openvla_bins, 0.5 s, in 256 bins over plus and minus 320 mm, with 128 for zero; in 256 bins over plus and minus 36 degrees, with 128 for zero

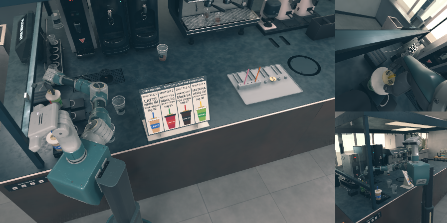R -757 -137 1744, -2 63 77, -64 -60 47, 43, tips 15 17 124, 24 74 126, 7 74 126, -10 41 61, -21 41 55. Base. Camera 1438, 0 -64 -77

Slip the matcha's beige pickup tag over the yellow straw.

128 134 134 128 128 128 75 128 128 128 128 128 128 128 128 128 128 128 128 128 128 128 128 128 128
